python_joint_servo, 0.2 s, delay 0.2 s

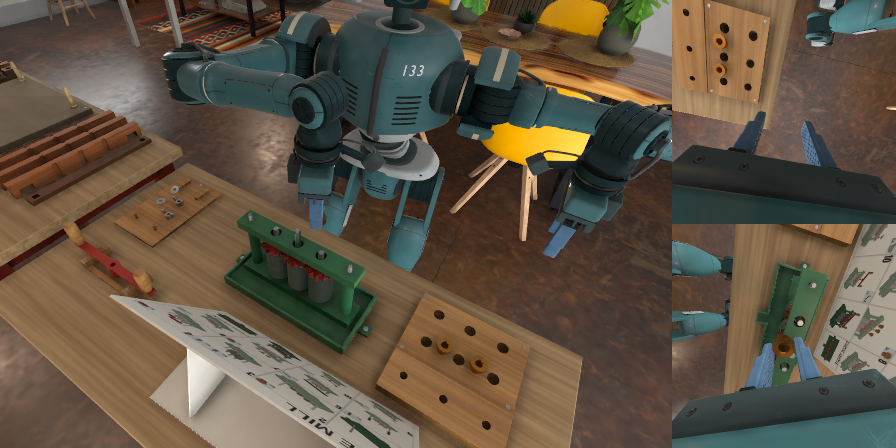R joints 100 14 -82 89 -81 101 -31, 437 -1 1035, 1 0 -100, 95 32 1, 29. L joints 94 90 -72 124 103 -108 -63, 310 387 1028, 1 0 -100, -99 16 -1, 51. Torso joints 355. Base. Camera 846 181 1475, -66 -24 -72, -38 92 5
right.servo_j([1.738, 0.241, -1.423, 1.562, -1.414, 1.755, -0.548])
right.gripper.move(0.029)
left.servo_j([1.641, 1.570, -1.249, 2.169, 1.792, -1.886, -1.101])
left.gripper.move(0.051)
torso.move(0.355)
base.move(0.000, 0.000, 0.000)

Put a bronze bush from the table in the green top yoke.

right.servo_j([1.720, 0.172, -1.443, 1.439, -1.455, 1.732, -0.670])
right.gripper.move(0.001)
left.servo_j([1.641, 1.570, -1.249, 2.169, 1.793, -1.886, -1.101])
